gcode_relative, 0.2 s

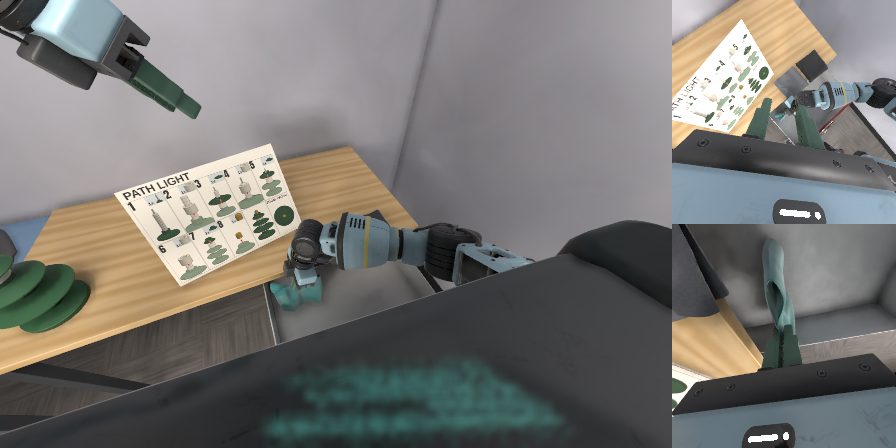R 424 2 811, -2 29 -96, -100 -10 -1, 3. L 454 83 1318, 39 -41 -83, -73 -68 -1, 35. Base. Head -17 49. Camera 97 -23 1433, 63 -19 -75, -29 -96 0

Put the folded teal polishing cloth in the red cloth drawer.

T1 G91 G1 X-8.4 Y-0.6 Z-4.8 A-0.1 B1.2 C0.0 S0.0
